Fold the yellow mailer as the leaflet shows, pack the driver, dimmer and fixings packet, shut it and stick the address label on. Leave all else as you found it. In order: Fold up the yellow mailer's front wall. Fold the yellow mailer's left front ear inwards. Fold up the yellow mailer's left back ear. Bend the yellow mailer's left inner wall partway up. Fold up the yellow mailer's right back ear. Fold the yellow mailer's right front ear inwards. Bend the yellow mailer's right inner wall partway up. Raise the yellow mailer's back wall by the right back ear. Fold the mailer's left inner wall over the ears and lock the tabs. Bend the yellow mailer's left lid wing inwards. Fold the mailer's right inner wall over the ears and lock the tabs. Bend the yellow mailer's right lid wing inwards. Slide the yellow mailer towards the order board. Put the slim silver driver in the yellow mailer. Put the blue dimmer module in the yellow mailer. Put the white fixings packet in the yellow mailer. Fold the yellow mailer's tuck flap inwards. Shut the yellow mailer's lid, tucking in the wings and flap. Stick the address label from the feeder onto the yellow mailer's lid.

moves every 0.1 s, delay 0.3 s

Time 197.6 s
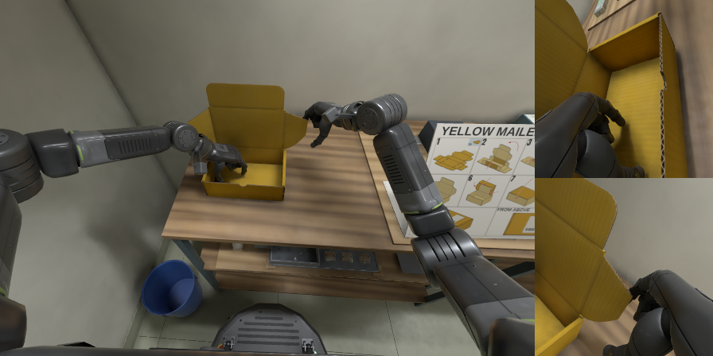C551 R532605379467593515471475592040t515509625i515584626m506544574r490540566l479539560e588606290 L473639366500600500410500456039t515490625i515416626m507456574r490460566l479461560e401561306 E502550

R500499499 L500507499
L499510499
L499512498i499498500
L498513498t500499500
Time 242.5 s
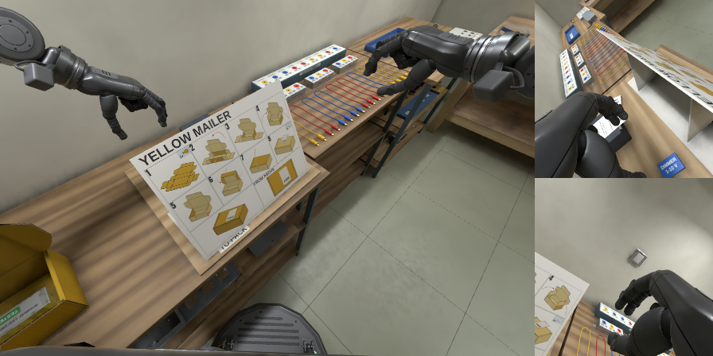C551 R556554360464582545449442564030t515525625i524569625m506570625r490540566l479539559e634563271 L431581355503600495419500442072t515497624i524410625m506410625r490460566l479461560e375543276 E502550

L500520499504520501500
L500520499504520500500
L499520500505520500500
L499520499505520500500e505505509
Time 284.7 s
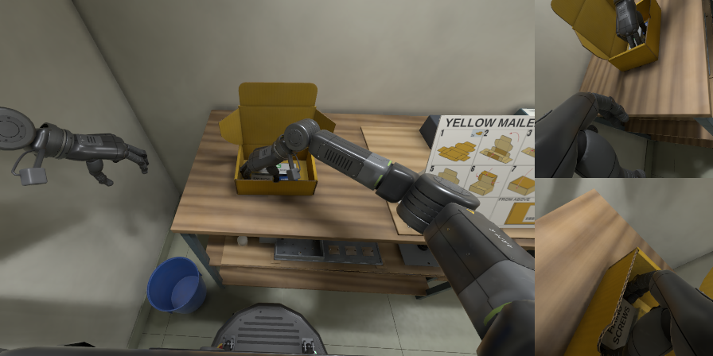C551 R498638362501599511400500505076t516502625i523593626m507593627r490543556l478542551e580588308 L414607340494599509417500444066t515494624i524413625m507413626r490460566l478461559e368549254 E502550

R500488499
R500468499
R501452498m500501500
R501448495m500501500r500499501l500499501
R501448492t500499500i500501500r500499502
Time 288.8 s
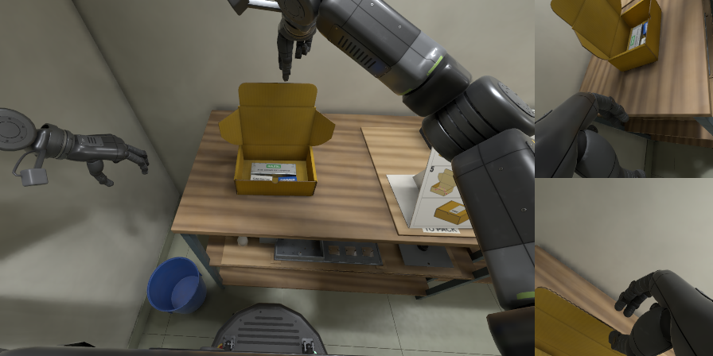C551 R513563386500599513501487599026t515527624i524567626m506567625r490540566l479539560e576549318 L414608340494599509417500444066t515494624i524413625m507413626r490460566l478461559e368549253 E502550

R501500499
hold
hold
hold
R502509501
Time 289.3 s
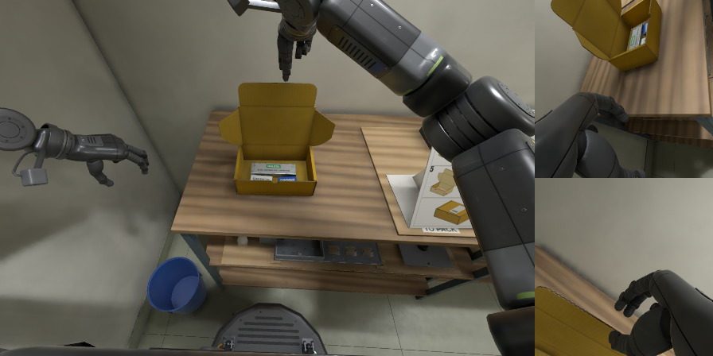C551 R513563386500599514501486599026t515527624i524567626m506567625r490540566l479539560e576549318 L414608341494599509418500443066t515494624i524413625m507413626r490460566l478461559e368549254 E502550

R502519504
R502526503
R502524501
R501516499
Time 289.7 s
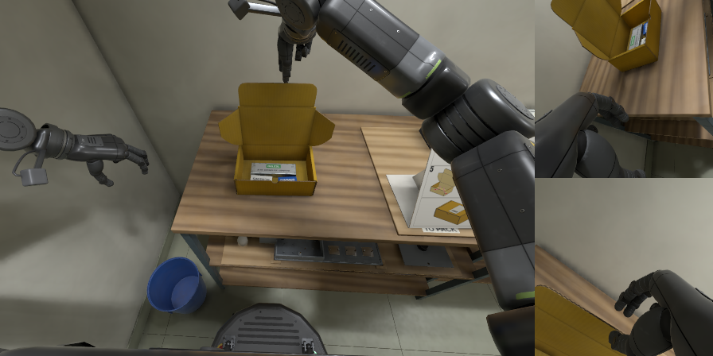C551 R513566387500599514501486599026t515527624i524567626m506567625r490540566l479539560e576550318 L414608341494599509417500444066t515494624i524413625m507413626r490460566l478461559e368549254 E502550

R501506498
hold
Rt500503500i500496500m500497500
Rt500505500i500494500m500495500
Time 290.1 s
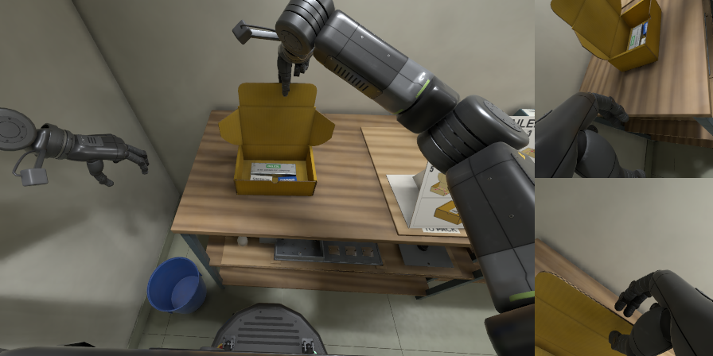C551 R513574388500599514501486599026t515527624i524567626m506567625r490540566l479539560e577555318 L414608340494599509417500444066t515494624i524413625m507413626r490460566l478461559e368549254 E502550

Rt500505500i500493500m500495500
Rt500505500i500493500m500494500
Rt500504500i500493500m500494500
Rt500504500i500493500m500494500
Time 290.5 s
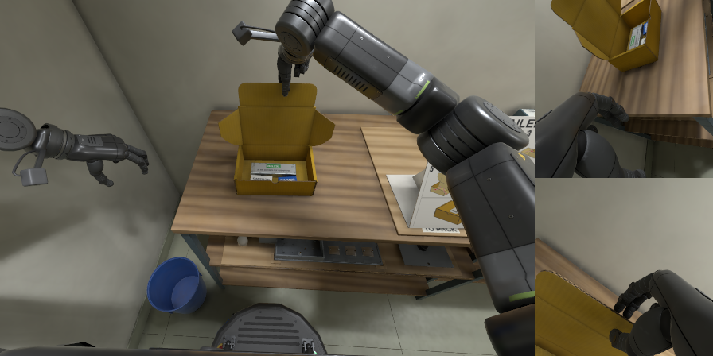C551 R513574388500599514501486599018t515530624i524563626m506563626r490540566l479539560e578555318 L414608341494599509417500443066t515494624i524413625m507413626r490460566l478461559e368549254 E502550

Rt500504500i500493499m500494500
Rt500504500m500494500
Rt500505500m500495499
Rt500504499i499497499m500498499
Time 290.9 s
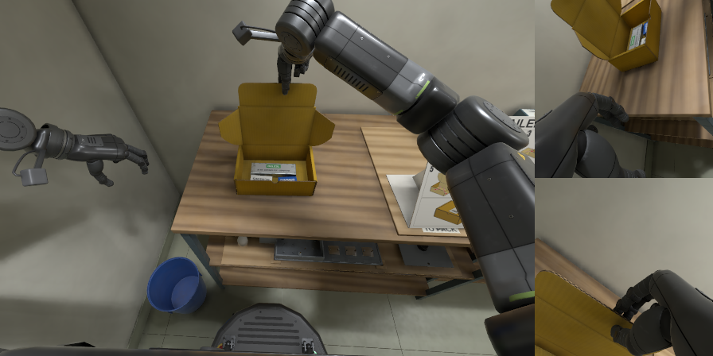C551 R513574388500599514501486599006t515535624i524555626m506556626r490540566l479539560e578555318 L414608341494599509417500444066t515494624i524413625m507413626r490460566l478461559e368549254 E502550

Rt502514494i498492497m499494496r500500498l500500498
Rt503524489i497487494m499489493r500500497
R501499499502500500500t503527488i496486494m499488493r500500497l501500497
R501499495508500500500r500500497
R501500491515500499500r500500497l501501497e515507496
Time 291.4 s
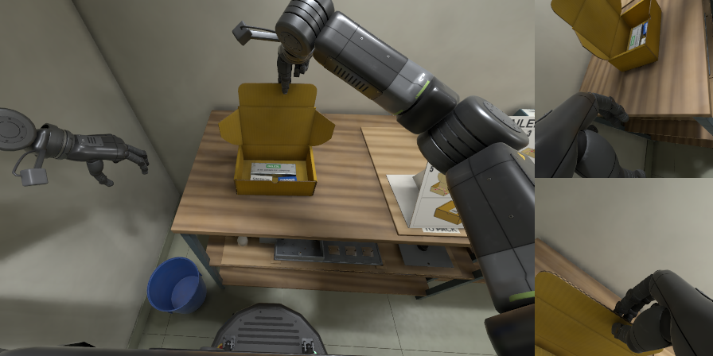C551 R513574388500599514501486599000t515538624i524551625m506552625r490540565l479539559e578555318 L414608341494599509417500444066t515494624i524413625m507413626r490460566l478461559e368549254 E502550

R501501487519500499500i497486493r500500497e519509494
R501503486519500500500r500500497l500500498
R501504485519500500500i499485493m497488493r500501497l500500498
R502506485519500500500
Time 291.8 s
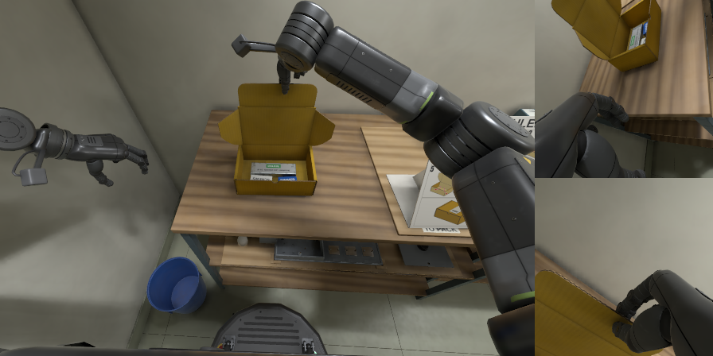C551 R513574386501596527501473596000t515539624i521551625m508552625r490540561l479540555e581557317 L414608340494599509417500444066t515494624i524413625m507413626r490460566l478461559e368549253 E502550

R502508485519500499500r500501498l500501498
R502511485519501499500
R502515487519501499500
R502519490519501500500r500501499l500501499e505520493
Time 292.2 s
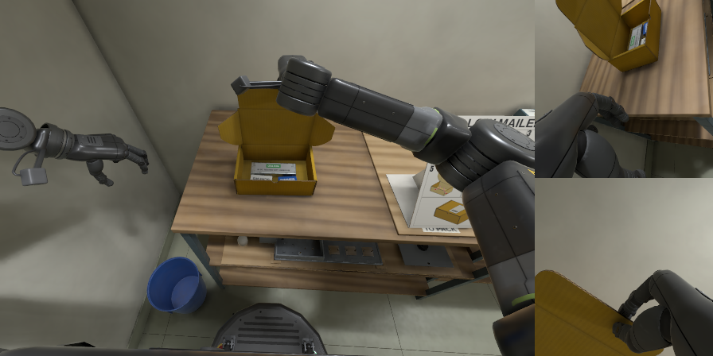C551 R513575382500585553501447585000t515539624i518551625m508551624r490541558l479540553e588562314 L414608341494599509417500444066t515494624i524413625m507413626r490460566l478461559e368549254 E502550

R502525493518500499500
R502530495517500499500
R502527499510500499500r499501499
hold
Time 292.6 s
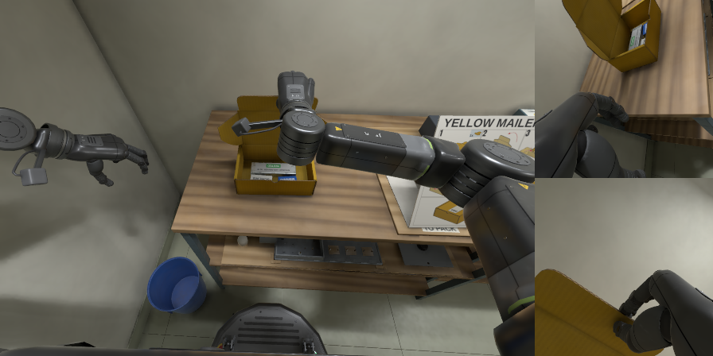C551 R513577377500567574501426567000t514540623i518552625m508552625r490541557l478541552e591570312 L414607341494599509417501443066t515494624i524413625m507413626r490460566l478461559e368549255 E502550

Rt504527487i502487494m497489494
hold
hold
R501499500500500500500
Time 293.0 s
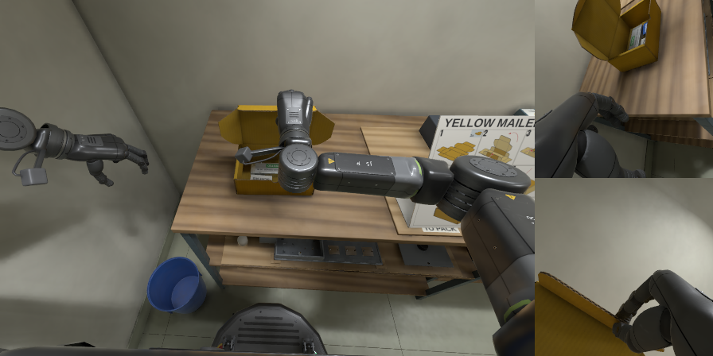C551 R513583376500556583500417556000t514539624i518551625m508551624r490542556l478542551e592576309 L414608341494599509417500444066t515494624i524413625m507413626r490460566l478461559e368549254 E502550

hold
hold
Rt503526488i498486494m503487494r500501500
R501499500500500500500
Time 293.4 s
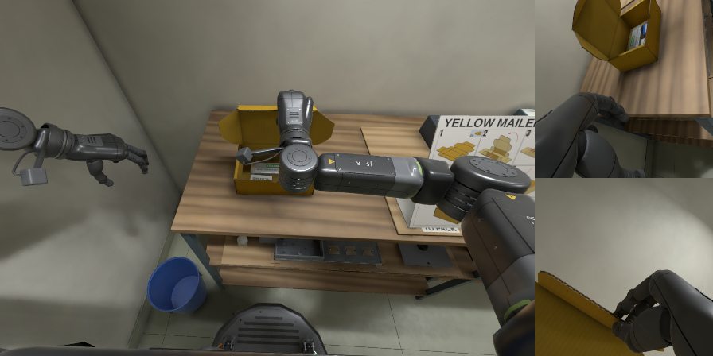C551 R513582376500556583500417556000t515539624i522551625m502552624r490542556l478542551e592576309 L414608341494599509417500444066t515494624i524413625m507413626r490460566l478461559e368549254 E502550

hold
Rt500527487i497485493m497491495
hold
Ri494484492
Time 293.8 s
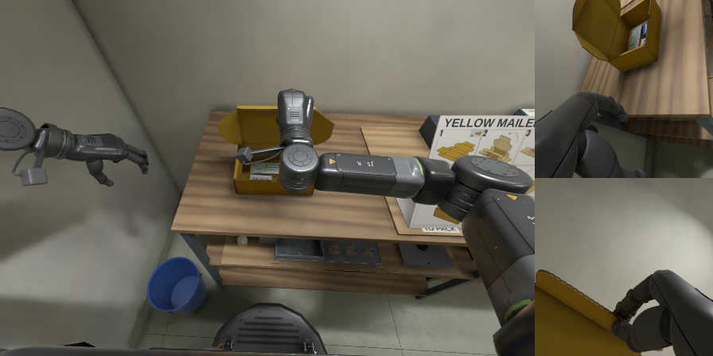C551 R513582375500556583500417556000t517539624i523551625m508551625r490543556l478542551e592576309 L414608341494599509417500444066t515494624i524413625m507413626r490460566l478461559e368549254 E502550

Rt500514495i494492497m500496498
Rt500501500i498500500m502500500
Rt501499500i499501500m502501500
Rt500499500i500501500m501501500
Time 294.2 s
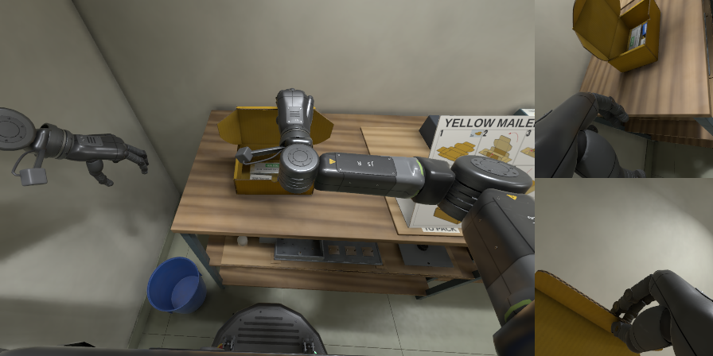C551 R513582375500555583500417555000t516539624i527550625m506551625r490543556l478542551e592576309 L414608341494599509418500443066t515494624i524413625m507413626r490460566l478461559e368549254 E502550

Rt500498500i500502500m500502500
Rt500497500i500502500m500502500
Rt499492500i500509499m500510499r500498503l501498502
Rt499487500i499517499m500515499r500499503l501498503
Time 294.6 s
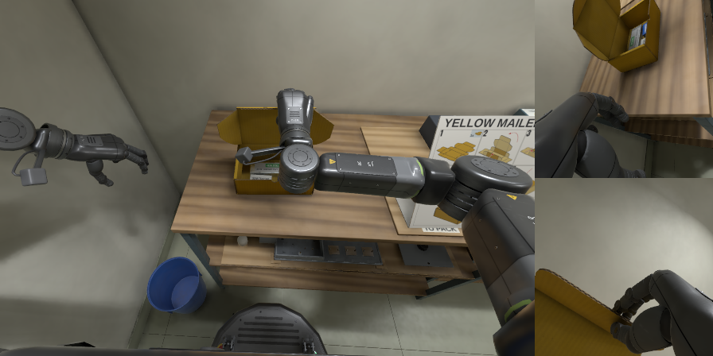C551 R513582375500555583500417555001t517537624i526553626m508553625r490543556l478542551e592576309 L414608341494599509418500443066t515494624i524413625m507413626r490460566l478461559e368549254 E502550

Rt499487500i499519498m498519499r500498506l501498506
R501499499t499492500i497514499m498510501r500500504
Ri498504500m499503501r500500502
Ri499498501m500498501r500500502l500500502
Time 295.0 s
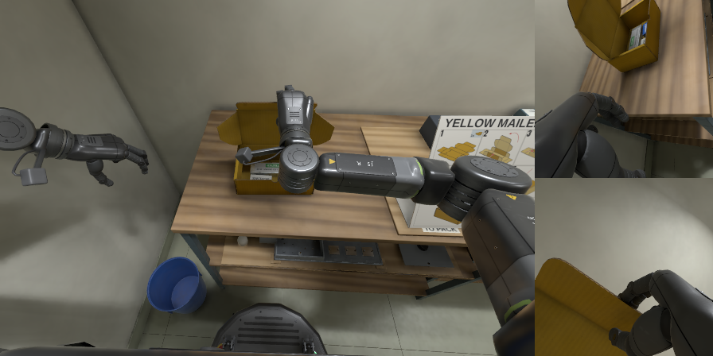C551 R513582375500556583500417556024t516527624i525566625m508566624r490542559l479540554e592576309 L414608341494599509417500444066t515494624i524413625m507413626r490460566l478461559e368549254 E502550

R501504496497501500500r500500502l500500502
R501513492492501500500
R501519488491501500500r500500502
R501520488494500500500i500499500m500498499
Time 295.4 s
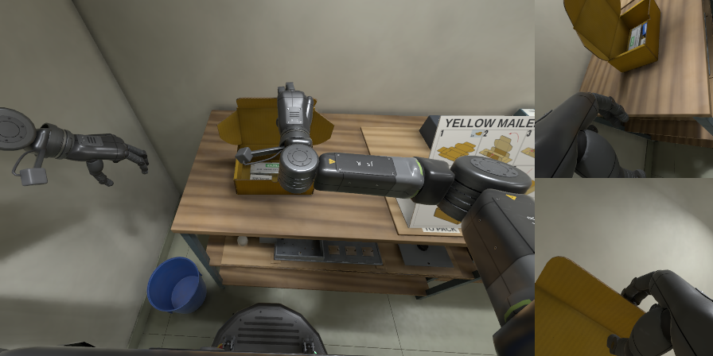C551 R513582375500556583500417556037t515522624i523574625m507573626r490541563l479539558e592576309 L414608341494599509417500444066t515494624i524413625m507413626r490460566l478461559e368549254 E502550

R501523490i500497500r500499502e499508497
R502525493498500500500i500496500
R502527498m499495499
R502529503i500495500
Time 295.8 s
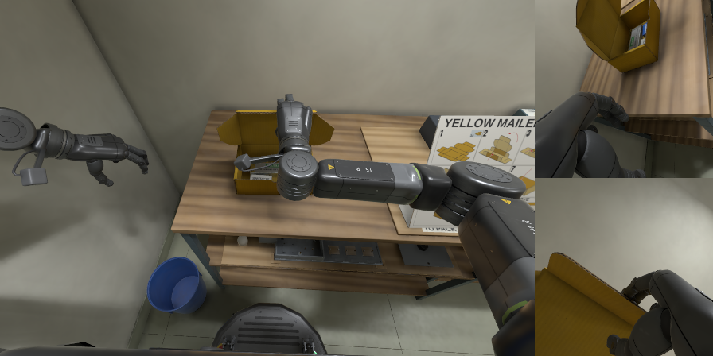C551 R513589371501563578501422563038t515521624i524575625m507574626r490541565l479539559e591579309 L414608341494599509417500444066t515494624i524413625m507413626r490460566l478461559e368549254 E502550

R502528508m499493500
R502527512i500494499m500493499
R502520510i499493499m500498500
R501513502m500502500e498502500
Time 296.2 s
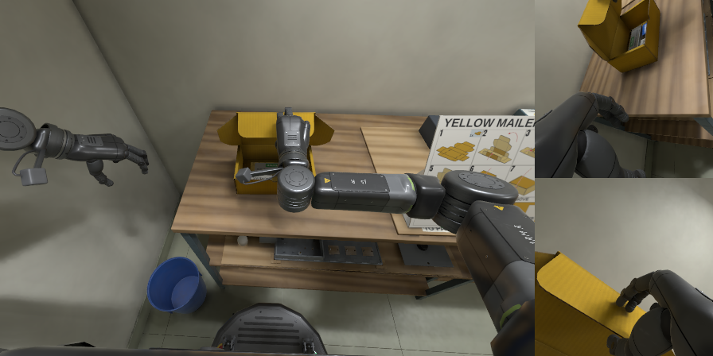C551 R513597371501563578501422563037t515521624i524575626m506573625r490540566l479539559e591582307 L414607341494599509417501444066t515494624i524413625m507413626r490460566l478461559e368549254 E502550

R501504488e501500499
R501495473e503502498
R505489462i500501500m501502501e508502495
R512485459i500503500e513500493
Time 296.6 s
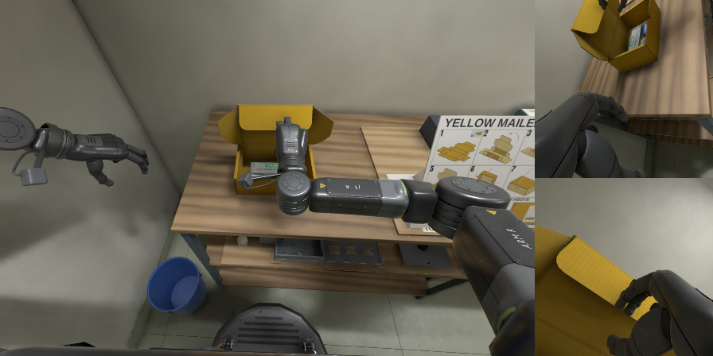C551 R513604372501564577501423564033t515521624i523569625m506570625r490540566l479539559e591585306 L414608341494599509417500444066t515494624i524413625m507413626r490460566l478461559e368549254 E502550

R524484463i500504500e523496489
R537486469e535492483
R536490478
R520494489
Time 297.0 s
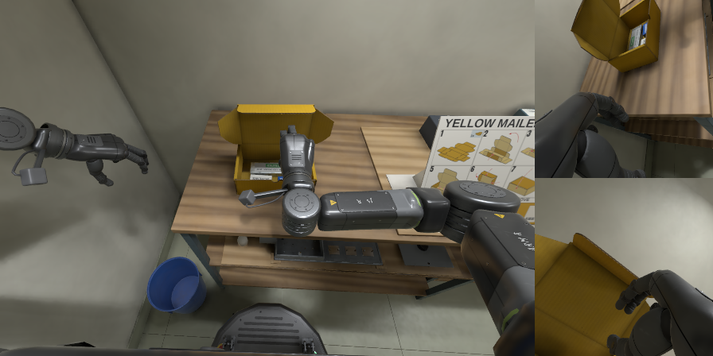C551 R516600358501564577500423564034t515522624i523570625m507572626r490540566l479539559e594586304 L414608341494599509417501443066t515494624i524413625m507413626r490460566l478461559e368549254 E502550

R506499497
hold
hold
R501499500
